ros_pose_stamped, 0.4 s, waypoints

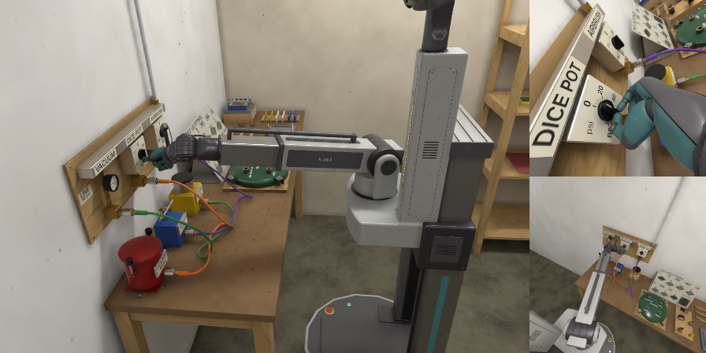R 847 118 345, 95 13 -29, 1 -93 -38, 0, tips 17 39 104, 19 56 103, 6 34 81, -9 30 74, -17 31 65. Base. Camera 215 1264 925, 16 -86 -48, -99 -15 -6
pose: {position: {x: 0.8466, y: 0.1181, z: 0.3452}, orientation: {x: -0.795, y: 0.108, z: -0.575, w: 0.158}}
gripper: {position: 0.0000}
thumb: {thumb_x: 0.0167, thumb_y: 0.0391, thumb_z: 0.1039}
index: {index_x: 0.0194, index_y: 0.0560, index_z: 0.1029}
middle: {middle_x: 0.0064, middle_y: 0.0336, middle_z: 0.0815}
ring: {ring_x: -0.0087, ring_y: 0.0302, ring_z: 0.0739}
little: {little_x: -0.0169, little_y: 0.0313, little_z: 0.0648}
base: {forward: 0.0000, left: 0.0000, turn_left: 0.000}

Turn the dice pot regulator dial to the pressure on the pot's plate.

pose: {position: {x: 0.8470, y: 0.1283, z: 0.3549}, orientation: {x: -0.677, y: 0.322, z: -0.482, w: 0.454}}
gripper: {position: 0.0001}
thumb: {thumb_x: 0.0217, thumb_y: 0.0629, thumb_z: 0.0838}
index: {index_x: 0.0252, index_y: 0.0344, index_z: 0.0831}
middle: {middle_x: 0.0064, middle_y: 0.0318, middle_z: 0.0750}
ring: {ring_x: -0.0086, ring_y: 0.0289, ring_z: 0.0689}
little: {little_x: -0.0159, little_y: 0.0303, little_z: 0.0594}
base: {forward: -0.0001, left: 0.0001, turn_left: 0.001}
